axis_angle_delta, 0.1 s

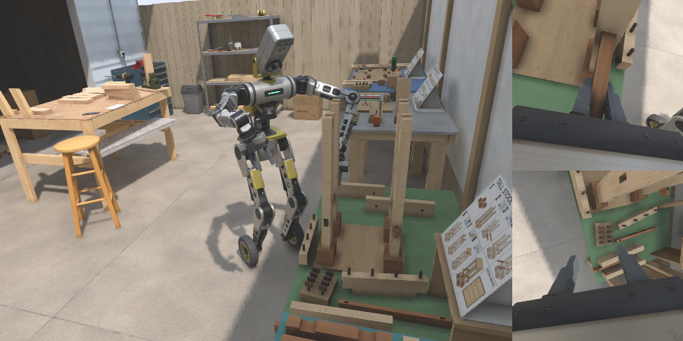R 623 -361 543, 21 35 -91, 65 65 40, 59. L 436 170 232, 47 -48 -74, -72 -70 0, 19. Base. Camera 1822 -1001 1107, -82 41 -40, 47 88 -7

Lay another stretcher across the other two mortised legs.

right position: 0.0 0.0 0.0; rotation: 0.37 0.92 0.09 0.1
left position: 1.0 -1.1 0.0; rotation: -0.94 -0.34 0.05 0.2; gripper: 0.0
